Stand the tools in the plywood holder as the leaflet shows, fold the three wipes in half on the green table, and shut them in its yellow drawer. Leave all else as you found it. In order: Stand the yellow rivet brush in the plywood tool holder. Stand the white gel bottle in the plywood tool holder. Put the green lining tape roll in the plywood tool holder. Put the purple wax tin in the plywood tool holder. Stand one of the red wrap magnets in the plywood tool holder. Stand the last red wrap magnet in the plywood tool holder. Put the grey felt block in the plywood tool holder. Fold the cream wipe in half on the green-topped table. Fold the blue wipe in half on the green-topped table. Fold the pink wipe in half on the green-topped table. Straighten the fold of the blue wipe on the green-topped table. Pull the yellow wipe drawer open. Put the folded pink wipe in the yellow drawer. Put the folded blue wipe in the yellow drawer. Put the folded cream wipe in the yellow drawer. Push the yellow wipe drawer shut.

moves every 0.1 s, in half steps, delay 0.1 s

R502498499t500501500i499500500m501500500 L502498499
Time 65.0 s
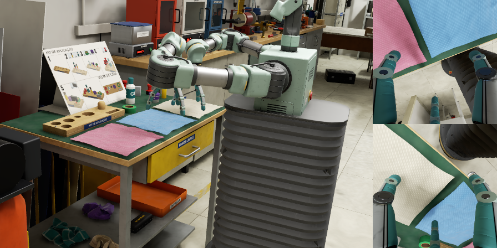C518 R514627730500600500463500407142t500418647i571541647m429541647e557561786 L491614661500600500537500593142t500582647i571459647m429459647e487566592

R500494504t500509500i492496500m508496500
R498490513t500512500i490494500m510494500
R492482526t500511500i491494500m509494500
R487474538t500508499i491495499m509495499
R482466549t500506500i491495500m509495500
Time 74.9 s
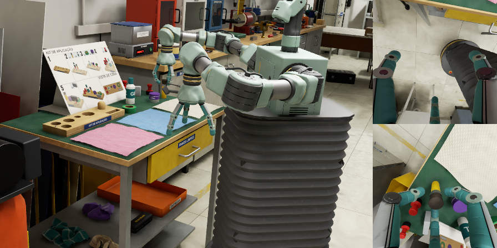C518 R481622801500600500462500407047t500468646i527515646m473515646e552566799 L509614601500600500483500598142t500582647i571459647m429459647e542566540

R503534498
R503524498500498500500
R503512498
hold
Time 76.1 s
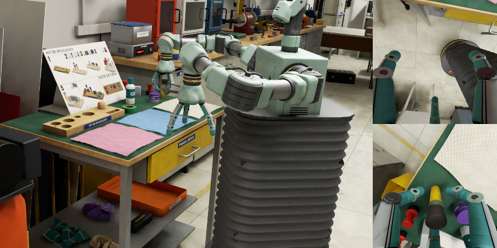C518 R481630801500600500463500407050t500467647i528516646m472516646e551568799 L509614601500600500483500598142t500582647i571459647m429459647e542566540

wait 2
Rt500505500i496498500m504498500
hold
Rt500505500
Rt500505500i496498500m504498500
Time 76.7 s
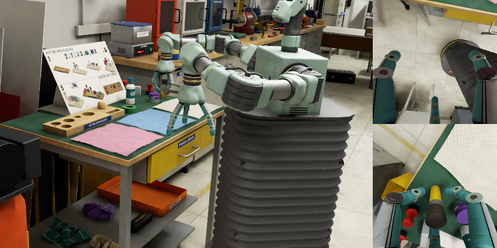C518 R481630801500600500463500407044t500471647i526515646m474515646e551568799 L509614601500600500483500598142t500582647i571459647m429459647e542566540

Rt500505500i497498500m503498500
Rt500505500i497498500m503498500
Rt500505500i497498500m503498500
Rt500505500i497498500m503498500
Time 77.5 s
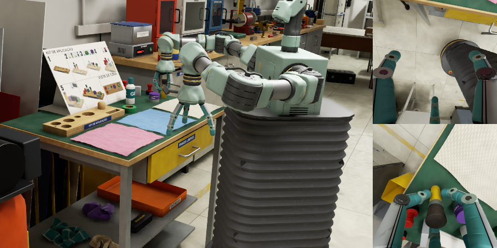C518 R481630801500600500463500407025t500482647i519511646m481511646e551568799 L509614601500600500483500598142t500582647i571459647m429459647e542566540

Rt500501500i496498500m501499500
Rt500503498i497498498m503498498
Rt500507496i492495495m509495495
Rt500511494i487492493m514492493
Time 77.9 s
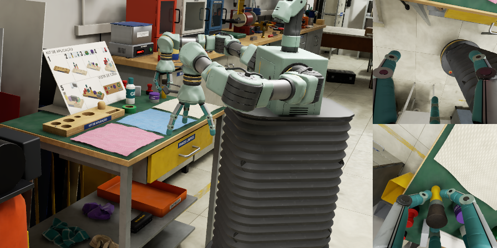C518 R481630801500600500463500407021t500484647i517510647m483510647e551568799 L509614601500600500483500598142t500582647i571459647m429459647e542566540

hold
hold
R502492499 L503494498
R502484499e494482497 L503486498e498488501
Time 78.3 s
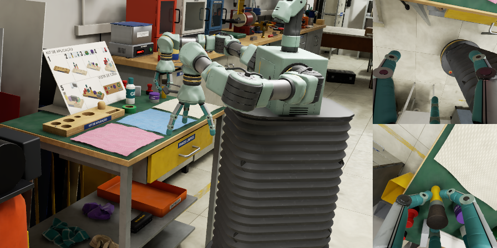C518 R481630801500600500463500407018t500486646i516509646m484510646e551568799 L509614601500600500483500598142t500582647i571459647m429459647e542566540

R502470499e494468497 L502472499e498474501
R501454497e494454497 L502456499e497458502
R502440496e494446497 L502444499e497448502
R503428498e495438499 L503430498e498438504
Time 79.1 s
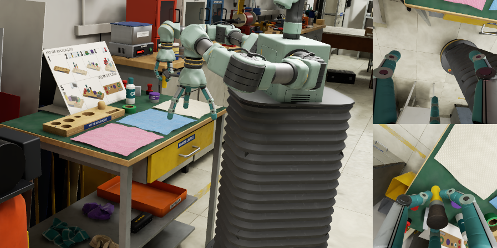C518 R481615801500600500463500407018t500486646i516509646m484510646e551555799 L509599601500600500483500598142t500582647i571459647m429459647e542552540

R502446499e494446497 L502448499e497450502
R502440499e494442497 L502442499e498446501
R503444498e495444499 L503446498e498448501
R503442498e495444499 L503444498e498448501
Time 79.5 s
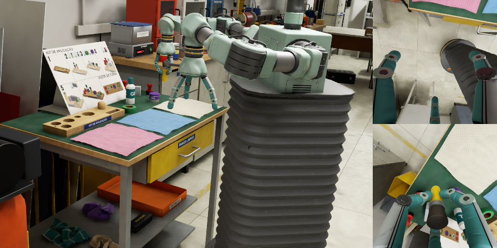C518 R480606801500600500463500407018t500486646i516509646m484510646e551544799 L509589602500600500483500598142t500582647i571459647m429459647e542541540

R503442498e495442499 L503444498e498446501
R503440498e495440499 L502442499e498444501
R503448498e494442497 L502450499e498448501
R503460498e494450497 L503462498e498460501
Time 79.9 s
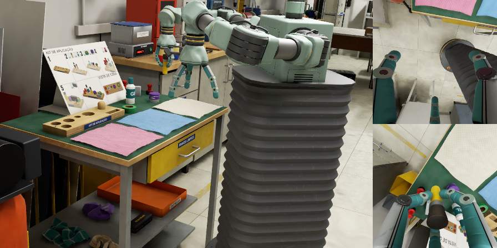C518 R480598801500600500463500407018t500486646i516509646m484510646e551537799 L509581601500600500483500598142t500582647i571459647m429459647e542534540

R503476498 L503478498
Rt500509496i487494494e494486497 Le497492499
hold
hold
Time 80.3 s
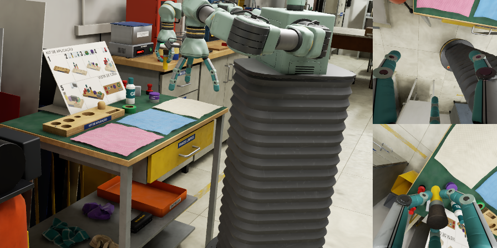C518 R481593801500600500463500407018t500486646i516509646m484510646e551531799 L509577601500600500483500598142t500582647i571459647m429459647e542529540

hold
hold
B500500501
B505501508
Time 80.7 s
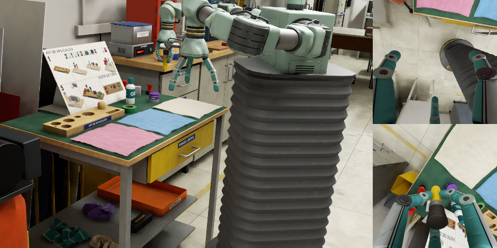C518 R481593801500600500463500407018t500486646i516510646m484509646e551531799 L509577601500600500483500598142t500582647i571459647m429459647e542529540

B513502522
R498494497 B524503538
R493496492502500499500 B533505553
B539507563
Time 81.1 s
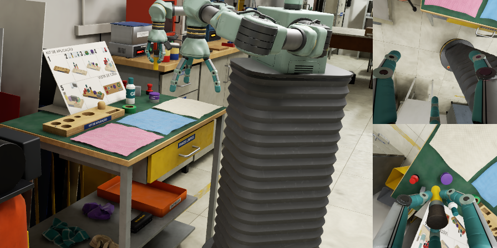C518 R465593789499600499470499405018t500486646i516510646m484509646e539531794 L509576593500600500475500597142t500582647i571459647m429459647e545529535

B543508570
B544508571
B541508568
B536507560
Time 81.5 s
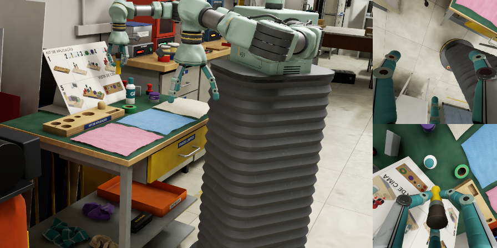C518 R424593751500600500490500401018t500486646i516510646m484509646e498531772 L506577567500600500456500590142t500582647i571459647m429459647e554529519

B529505548
R507494505 B520503533
B509502516
hold
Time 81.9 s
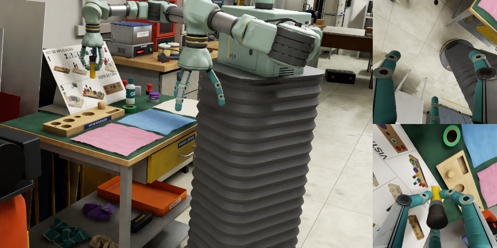C518 R404593723500600500502500400018t500486646i516510646m484509646e472531752 L509577551500600501445500584142t500582647i571459647m429459647e564529509

hold
hold
hold
hold
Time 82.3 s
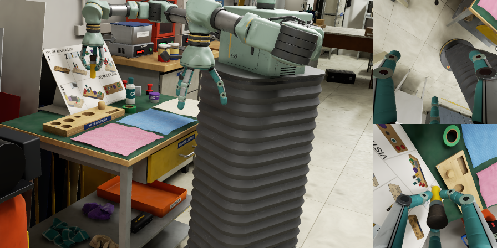C518 R405593725500600500502500400018t500486646i516510646m484509646e471531750 L510576553500600500445500584142t500582647i571459647m429459647e564529509

hold
hold
hold
hold
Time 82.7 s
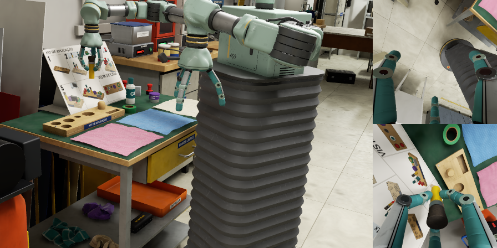C518 R404593724500600500502500400018t500486646i516510646m484509646e471531750 L509577552500600500445500584142t500582647i571459647m429459647e564529509

hold
hold
Ri487493493m514494493
hold
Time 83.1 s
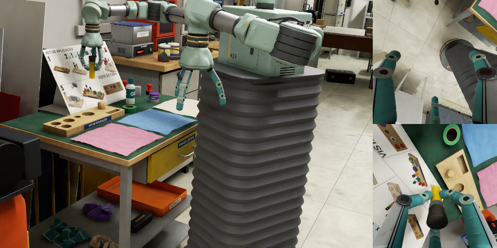C518 R405593724500600500502500400018t500486646i516510646m484509646e471531750 L510576552500600500445500584142t500582647i571459647m429459647e564529509

R502500492
R503504482500502500500
R501510465
R500516452500504500500
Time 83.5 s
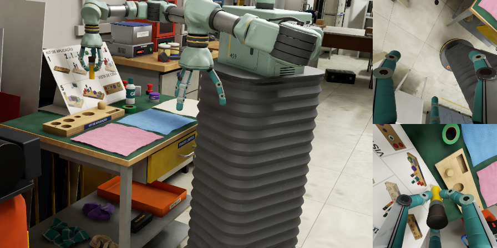C518 R405594722500600500502500400018t500486646i516509646m484510646e470531750 L510576552500600500445500584142t500582647i571459647m429459647e564529509

R499524434500506500500
R498530420500508500500
R497534407500508500500
R495538399498508501500
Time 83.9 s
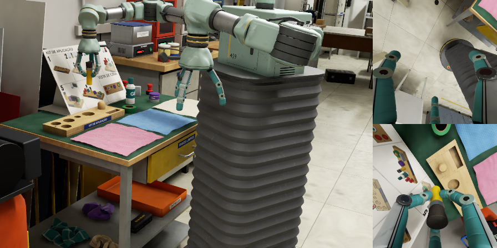C518 R404599710500600500498500400018t500486646i516509646m484510646e465530744 L510577552500600500445500584142t500582647i571459647m429459647e564529509

R495542395498508501500
R495544395498510501500
R493546400500510500500
R489548409500508500500
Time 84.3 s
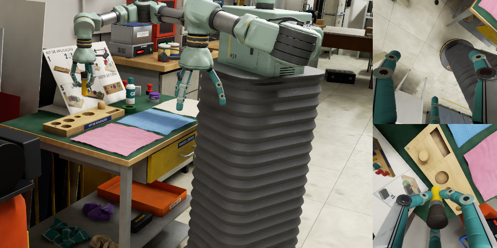C518 R402607692500600500493500400018t500486646i516509646m484510646e457531733 L510576552500600500445500584142t500582647i571459647m429459647e564529509

R489548425500508500500
R489548441
R494544462498506501500
R497536479
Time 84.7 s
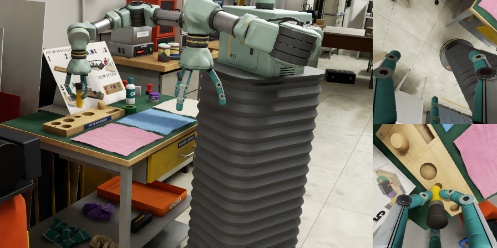C518 R400615682501600500489501401018t500486646i516509646m484510646e453534726 L510577552500600500445500584142t500582647i571459647m429459647e564529509

R500522493
hold
R504500500501500502500
hold
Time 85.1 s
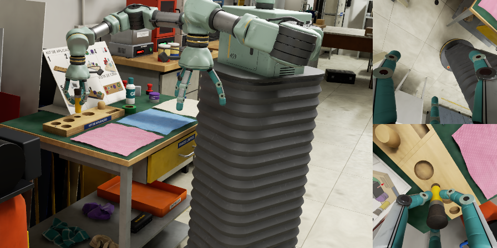C518 R400619680500600500488500401018t500486646i516509646m484510646e452537723 L510576552500600500445500584142t500582647i571459647m429459647e564529509

hold
Rt500508496m513492493
R503498501
R500502500
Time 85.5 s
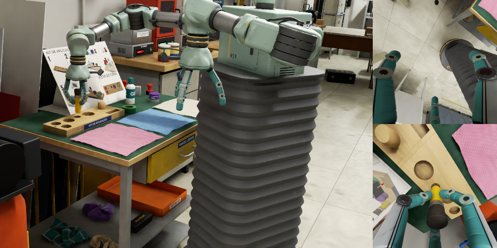C518 R400619680500600500488500401018t500486646i516509646m484510646e452537723 L510576552500600500445500584142t500582647i571459647m429459647e564529509

R500506500e492500486
R500508500
R502508499
R502510499
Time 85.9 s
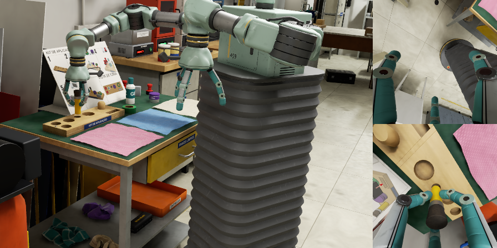C518 R399620680500600500488500401018t500486646i516509646m484509646e451537722 L510576552500600500445500584142t500582647i571459647m429459647e564529509

R504510500
R503510501
R503508501
R502510499
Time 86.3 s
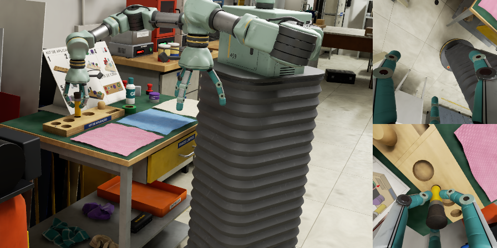C518 R399623680500600500488500401018t500486646i516509646m484509646e451538722 L510576552500600500445500584142t500582647i571459647m429459647e564529509

R503510498
R503510498
R504508500
R503508501
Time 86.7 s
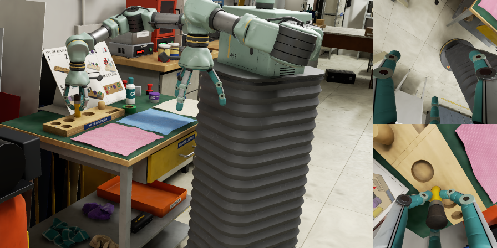C518 R399625680500600500488500401018t500486646i516509646m484509646e451539721 L510576552500600500445500584142t500582647i571459647m429459647e564529509

R503508501
R503510501
R503508498
R503504498
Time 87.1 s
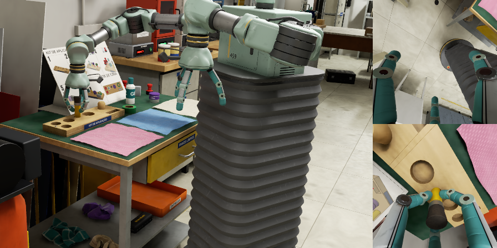C518 R399627680500600500488500401018t500486646i516509646m484509646e451540721 L510576552500600500445500584142t500582647i571459647m429459647e564529509

hold
R503496501m514494493
hold
hold
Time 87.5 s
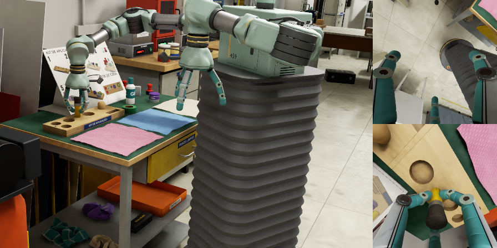C518 R399627680500600500488500401018t500486646i516509646m484509646e451540720 L510576552500600500445500584142t500582647i571459647m429459647e564529509

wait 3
Rt500505498i493497497m508496497
Rt500501500i499500500m501500500
Rt500499500i501501500m499501500
Rt500497500i502501500m498501500
Rt500496500i503502500m497502500
Rt500490500i506504500m494504500
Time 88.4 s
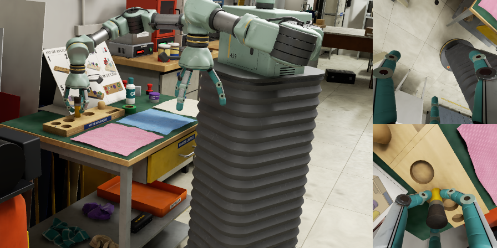C518 R399627680500600500488500401022t500484646i518510646m482510646e451540721 L510576552500600500445500584142t500582647i571459647m429459647e564529509

Rt500487500i509505500m490505500
R503496498i507504500m493504500
Rt500494500
hold
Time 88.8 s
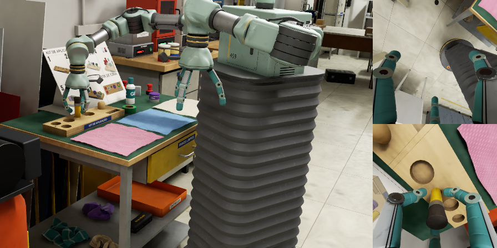C518 R399627680500600500488500401042t500471646i525515646m474515646e451540721 L510576552500600500445500584142t500582647i571459647m429459647e564529509

hold
hold
R503486501t500492500i507504500m493504500
R503474501t500488500i510506500m490506500
R503456501t500489500
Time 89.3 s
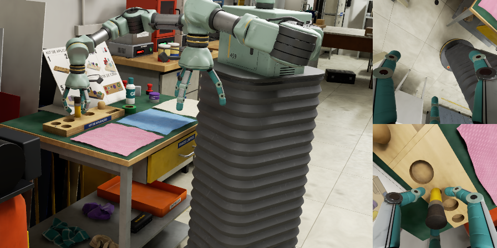C518 R399627680500600500488500401048t500468647i528516646m472516646e451540720 L510576552500600500445500584142t500582647i571459647m429459647e564529509

R504440500
R504422500
R504410502
R510402513500496500500
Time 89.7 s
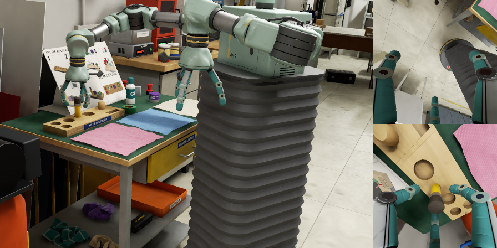C518 R399619680500600500488500401069t500457647i536521646m464521646e451536723 L510576552500600500445500584142t500582647i571459647m429459647e564529509

R517402529500492500500
R532422555500488500500
R542448577500484500500
R550474596502480499500
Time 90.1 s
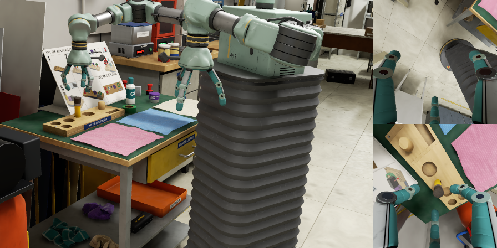C518 R401604684499600500491500400069t500457647i537521646m463521646e455529729 L510577552500600500445500584142t500582647i571459647m429459647e564529509

R553488601502480499500
R554494602501478497500
R553494601499480498500
R553494601500480500500
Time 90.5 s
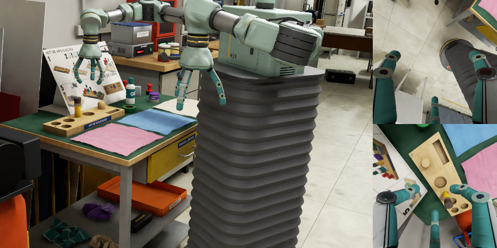C518 R410601703500600500504500400069t500457647i537521646m463521646e467531747 L510576552500600500445500584142t500582647i571459647m429459647e564529509

R553494601500480500500
R554494602500478500500
R554494602500478500500
R554496602502478499500
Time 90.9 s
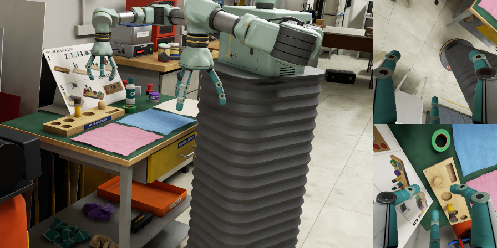C518 R418600718500600500515500401069t500457647i537521646m463521646e477536756 L510576552500600500445500584142t500582647i571459647m429459647e564529509

R554494602502480499500e572542544
R554494602502480499500
R553494601500480500500
R553496601500480500500
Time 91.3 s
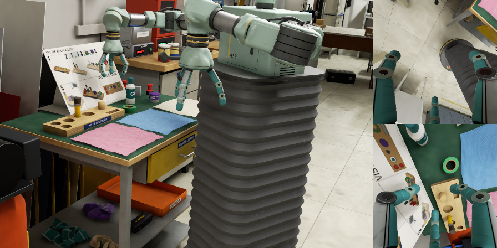C518 R426600735500600500527500404069t500457647i537521646m463521646e490543765 L510576552500600500445500584142t500582647i571459647m429459647e564529509

R554496602500480500500
R554496602502484499500
R553502601e563512521
R548524588e553518516
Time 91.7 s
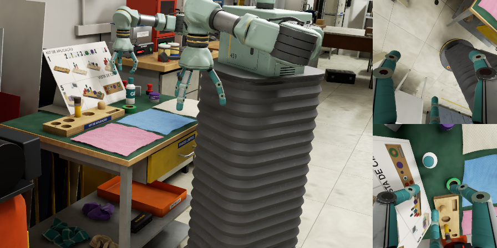C518 R435600752500600499537499407069t500457647i537521646m463521646e503546771 L510576552500600500445500584142t500582647i571459647m429459647e564529509

R539552572e547530510
R526576545
R514586524
R507582508
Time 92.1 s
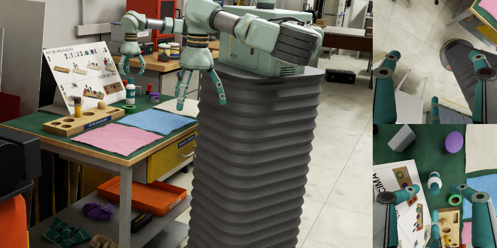C518 R442609766501600500539500408069t500457647i537521646m463521646e511552773 L510576552500600500445500584142t500582647i571459647m429459647e564529509

R504572502
R503554498
R503540498e499524494
R503522498e500518496
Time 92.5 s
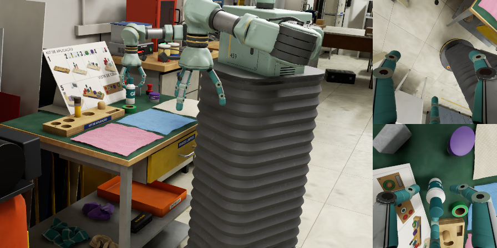C518 R442620766501600500539500408069t500457647i537521646m463521646e511554772 L510577552500600500445500584142t500582647i571459647m429459647e564529509

hold
R502500499
hold
hold
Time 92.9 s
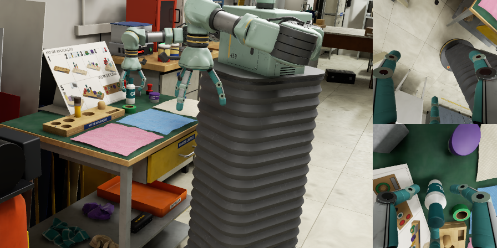C518 R442623766501600500539500408069t500457647i537521646m463521646e512557772 L510576552500600500445500584142t500582647i571459647m429459647e564529509

hold
Rt500505500i496498500m504498500
hold
Rt500505500m504497500
Rt500505500i496498500m504497500
Rt500505500i496498500m504497500
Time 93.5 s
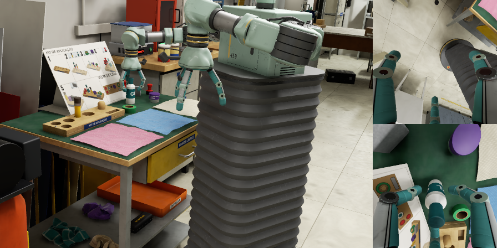C518 R442623766501600500539500408060t500462647i533520646m467519646e511557772 L510576552500600500445500584142t500582647i571459647m429459647e564529509

Rt500505500i496498500m504498500
Rt500505500i497498500m504498500
Rt500505500i497498500m504498500
Rt500505500i497498500m504498500
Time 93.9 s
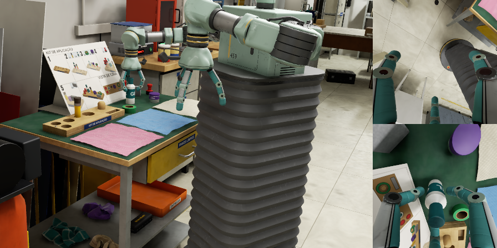C518 R442623766501600500539500408048t500469647i529517646m472516646e511557772 L510576552500600500445500584142t500582647i571459647m429459647e564529509

Rt500505500i497498500m504498500
Rt500505500i497498500m504498500
Rt500505500i497498500m504498500
Rt500505500i497498500m499500500
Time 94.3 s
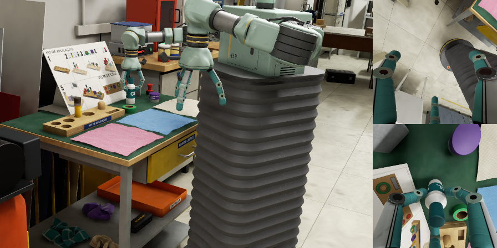C518 R442623766501600500539500408040t500474647i526515646m475515647e511557772 L510576552500600500445500584142t500582647i571459647m429459647e564529509

Rt500499500i500499501
Rt500504498i496497498m506496498
Rt500507497i491495497m512493496
Ri492495497m510495497
